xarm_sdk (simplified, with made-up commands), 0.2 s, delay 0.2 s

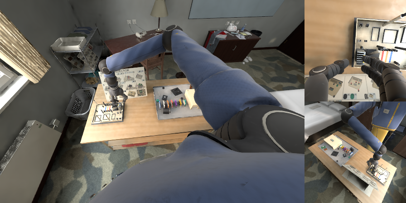R 750 -13 907, 1 0 -100, 33 94 1, 35, tips 0 -29 176, 15 28 178, -15 28 178. Base. Head -26 53. Camera 126 -35 1644, 54 -26 -80, -43 -90 0
arm.set_servo_cartesian([750.1, -12.7, 906.9, 179.6, 0.6, 160.8])
arm.set_gripper_position(193)
arm.move_thumb(0.0, -28.8, 176.5)
arm.move_index(15.2, 28.3, 178.1)
arm.move_middle(-15.2, 28.2, 178.3)
base.move(0.0, 0.0, 0.0)
head.move(-25.5, 52.7)

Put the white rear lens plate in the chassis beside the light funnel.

arm.set_servo_cartesian([708.6, -113.5, 913.9, 179.9, 0.5, 160.1])
arm.move_thumb(0.0, -29.1, 176.5)
arm.move_index(15.2, 28.4, 178.1)
arm.move_middle(-15.2, 28.3, 178.2)
base.move(0.1, 0.1, 0.0)
